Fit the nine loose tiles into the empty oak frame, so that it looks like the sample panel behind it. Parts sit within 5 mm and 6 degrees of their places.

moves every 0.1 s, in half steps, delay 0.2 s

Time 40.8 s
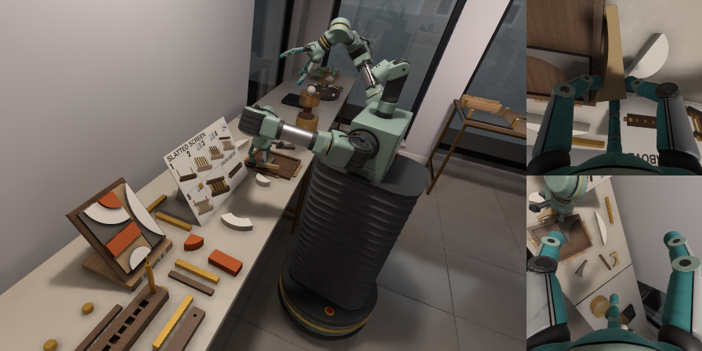C535 R549586579437576514476464590142t500418647i571541647m429541647e629565620 L521687545501600499527499404034t500525646i523487646m479488646e508606477

L508500638502528500500t500496499m503502499
L510502636502528500500m502501500
L508508630502526500500m503501500
L509514620502524500500i494504497m504502499
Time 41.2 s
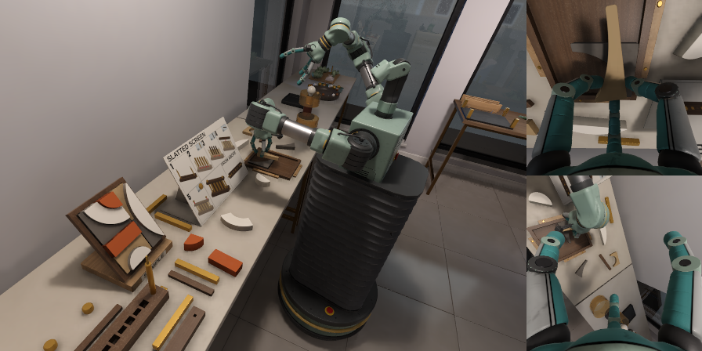C535 R549586579437576514476464590142t500418647i571541647m429541647e629565620 L522687569502600499512499401034t500525646i523487646m479489646e514609499

L507524592502520500500t500495498i493505497m505503498
L505530562502514500500
L502524530
Lt500496499i494504498m503501499
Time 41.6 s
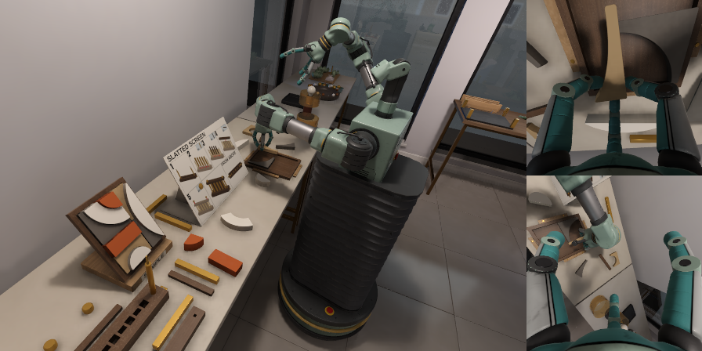C535 R549586579437576514476464590142t500418647i571541647m429541647e629564620 L523690588503600499498499400033t500525646i522487646m479489646e524617518

L500502500t500497499i495504498m502500499
hold
hold
L500496496500502500500
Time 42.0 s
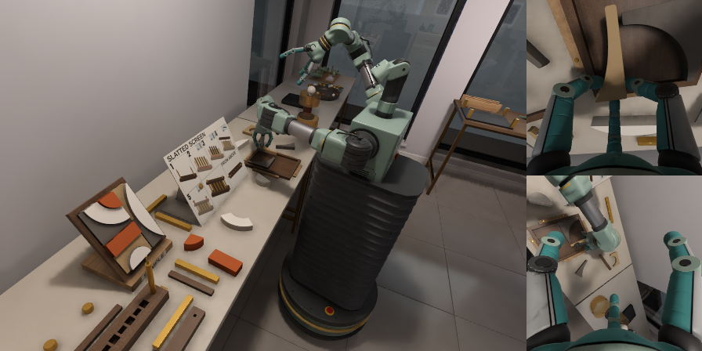C535 R549586579437576514476464590142t500418647i571541647m429541647e629564620 L523693591503600500496500400034t500525646i522487646m479489646e528620522

hold
hold
hold
L500498496498500502500
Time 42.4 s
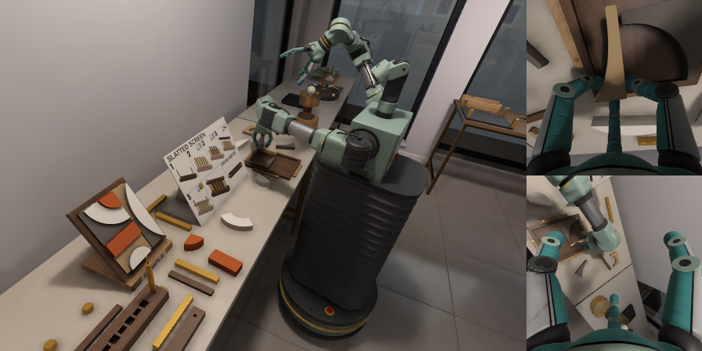C535 R549586579437576514476464590142t500418647i571541647m429541647e629565620 L523693591503600500495500400034t500525646i522487646m479488646e528620522

L498500496
L498504498
L500508496
L502512496
L502514496
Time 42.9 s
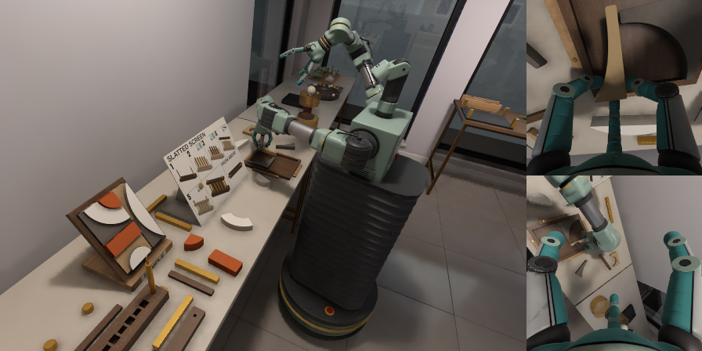C535 R549586579437576514476464590142t500418647i571541647m429541647e629565620 L523694591502600499495499400034t500525646i522487646m479488646e528621522

L500510496
L500508494
L500508494
L500512494
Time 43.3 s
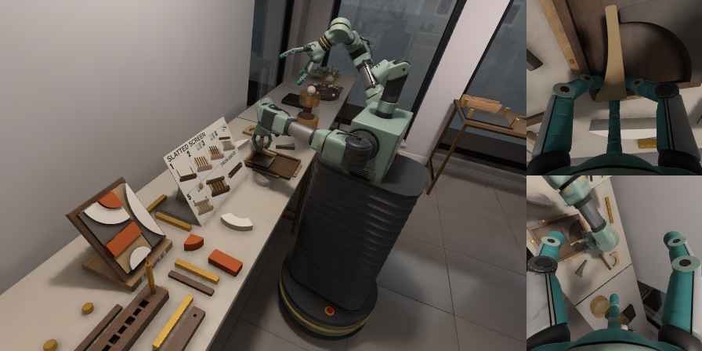C535 R549586579437576514476464590142t500418647i571541647m429541647e629565620 L523696591502600499495499400034t500525646i522487646m479488646e528622522

L500512496
L500508498
L500504498
hold
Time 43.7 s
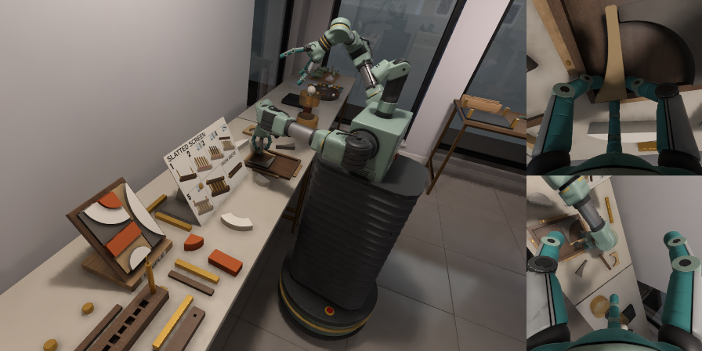C535 R549586579437576514476464590142t500418647i571541647m429541647e629565620 L522698590502600499495499400034t500525646i522487646m479488646e528624522

hold
Li496503498
L500498498t500499499i499501499m501500500
L500496498t500501500i501500500m499500500
L502490496t500502500i502499500m498499500
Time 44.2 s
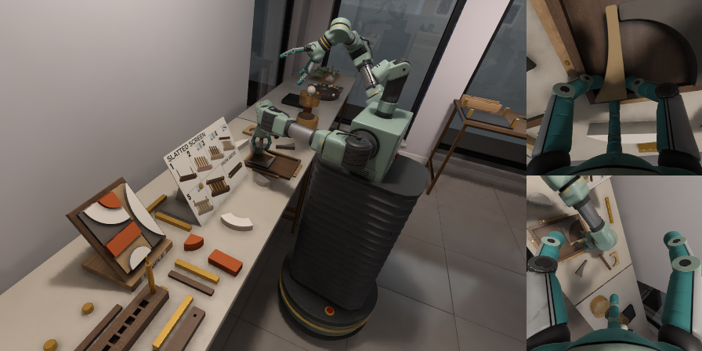C535 R549586579437576514476464590142t500418647i571541647m429541647e629565620 L522699591501600499495499400034t500526646i523487646m479489645e528624522

L502462494506496504500t500502500m497498500
L501430486513494509500t500501500i500499500m499499500
L495410462521488514500t500505500i504497500m495497501
L493404436527486516500t500513500i511493500m488492501
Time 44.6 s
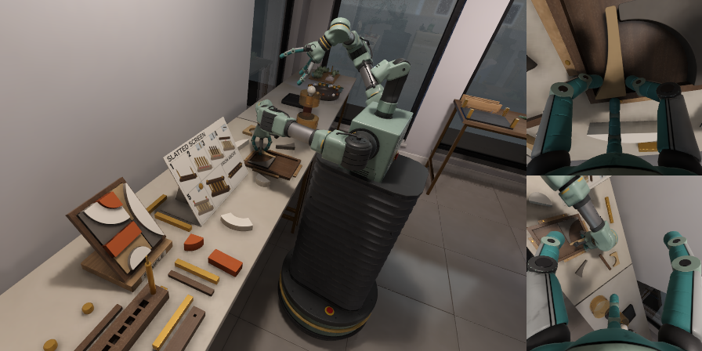C535 R549586579437576514476464590142t500418647i571541647m429541647e629565620 L522698591501600499496499400038t500528646i525486646m478488645e528623522

L487418407532484520500m488493501
L485434385534484522500m491495500
L484456369534482524500
L483470361534482526500m498499500
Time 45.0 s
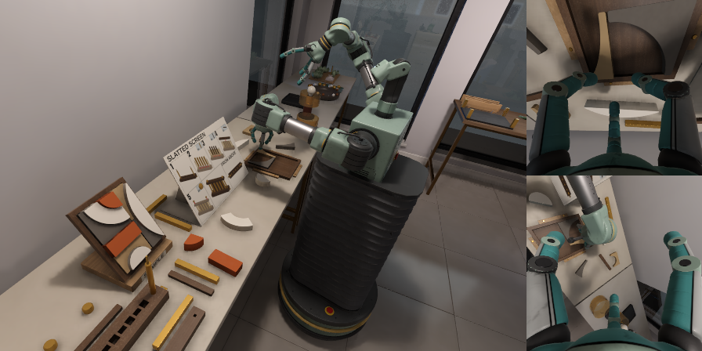C535 R549586579437576514476464590142t500418647i571541647m429541647e629565620 L520683583491599513502513401059t500539646i533481646m469482646e518610506

L485480355532482528500
L485484355532482530500
L485486357530480532500
L485490359529480534500
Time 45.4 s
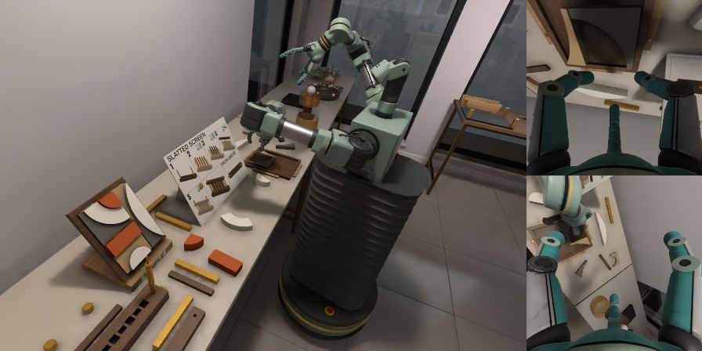C535 R549586579437576514476464590142t500418647i571541647m429541647e629565620 L516677561474592530509533406066t500541646i536479646m464480646e509604479

L483492361516478525500
L481496361496478506500
L478498363483478491500
L476502363477478482500
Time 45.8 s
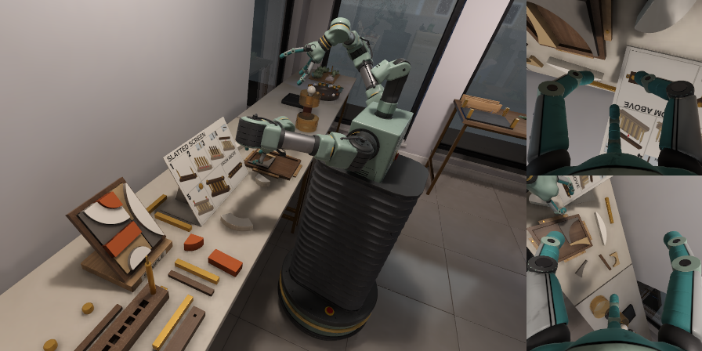C535 R549586578437576514476464590142t500418647i571541647m429541647e629565620 L512675537454580540512550414066t500541646i536479646m464480646e507607456

L478506363474478476500
L476506367474478472500
L476506367476480468500
L476506367477480466500
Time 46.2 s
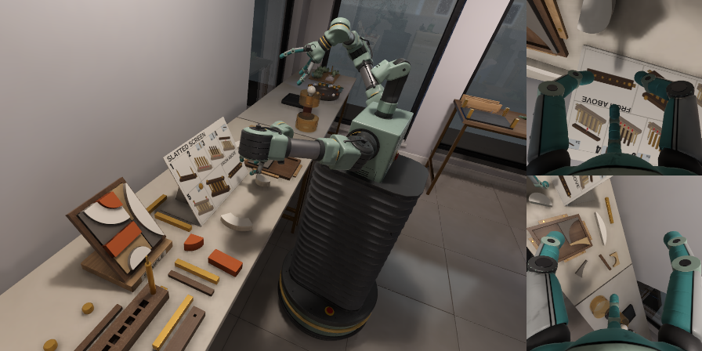C535 R549586578437576514476464590142t500418647i571541647m429541647e629565620 L508676514456586526526539412066t500541646i536479646m464480646e511605436

L476506363479480467500e552510398
L475506361484478469500
L475506361488478473500
L475510361490480475500
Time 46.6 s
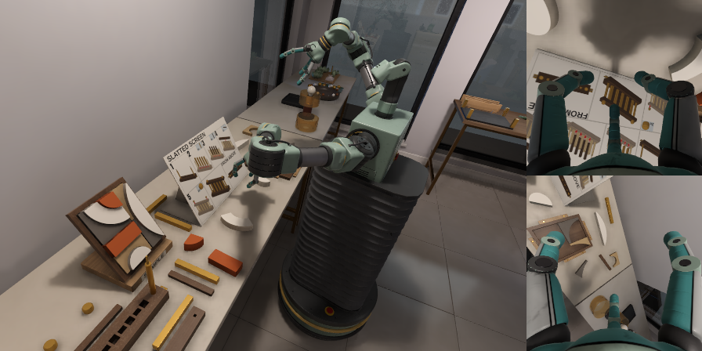C535 R549586578437576514476464590142t500418647i571541647m429541647e629565620 L504678491472595509542521412066t500541646i536479646m464480646e519606417

L478518363494480474500
L476528365496480476500
L481540387498482478500
L486552417498486480500
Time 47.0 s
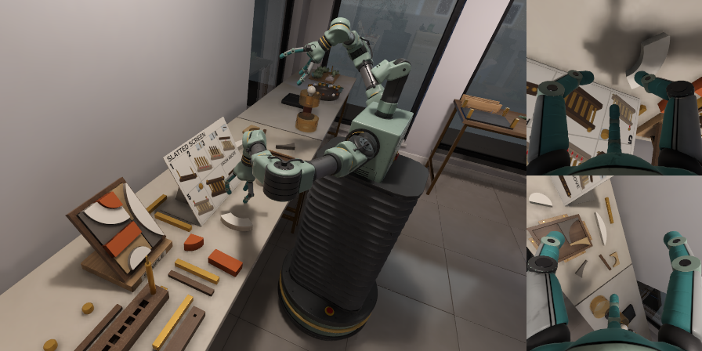C535 R549586578437576514476464590142t500418647i571541647m429541647e629565620 L500680467486599501555508417066t500541646i536479646m464480646e531612400

L492548450499490486500
hold
hold
hold
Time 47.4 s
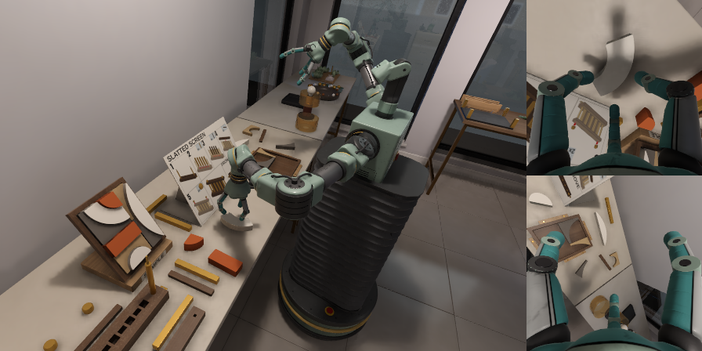C535 R549586578437576514476464590142t500418647i571541647m429541647e629565621 L497688451499600500562501422066t500541646i536479646m464480646e537618394

L504498500500500500500
hold
hold
L502514500
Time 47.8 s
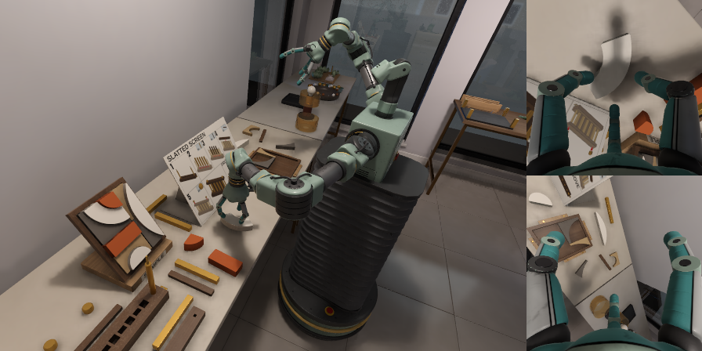C535 R549586578437576514476464590142t500418647i571541647m429541647e629565621 L497690450500600500563500423066t500541646i536479646m464480646e537619393

L502532500
L502542500
L504542500t500496500i497502500m504502500
L504532500i496502500
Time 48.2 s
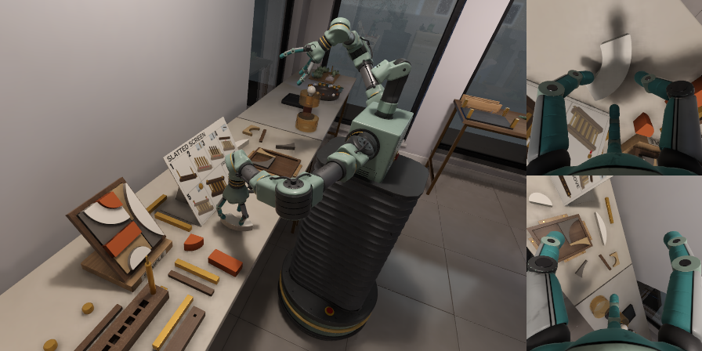C535 R549586578437576514476464590142t500418647i571541647m429541647e629565621 L497692450500600500563500423066t500541646i536479646m464480646e537619394

L504522500t500495500i496502500m504502500
Lt500495500i496502500m504502500
L502502502t500495500i496502500m504502500
Lt500495500i501500500m504502500
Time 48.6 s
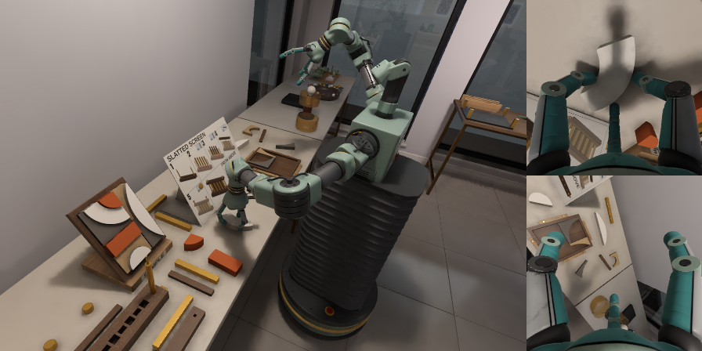C535 R549586578437576514476464590142t500418647i571541647m429541647e629565621 L497699450500600500563500423058t500537646i533481646m468482646e536619395

Lt500499500i499501500m501500500
Lt500496499i494504499m505503499
Lt500494498i489506497m508504497
hold
Lm507502498
Li491505498
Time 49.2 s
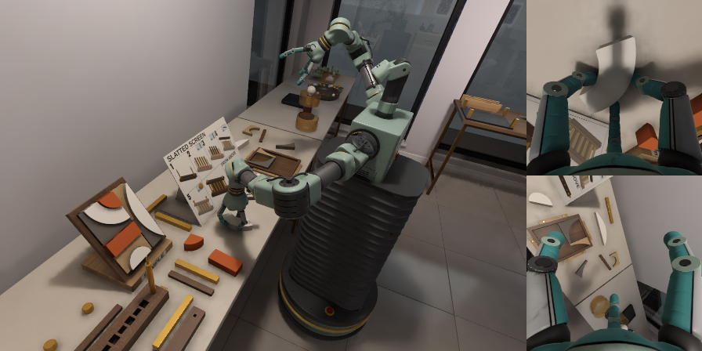C535 R549586578437576514476464590142t500418647i571541647m429541647e629565621 L497699450500600500563500423051t500533646i531482646m472485646e536619395

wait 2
L502494500
L502484500
L504468500
L504438502i491507497m506501498
L502416502
L502426502
